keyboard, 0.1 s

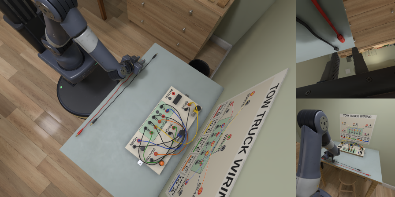R 11 785 491, 49 56 67, -80 0 60, 28. Base. Camera 831, 7 95 31, 100 -7 0

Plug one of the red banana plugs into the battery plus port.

> f3
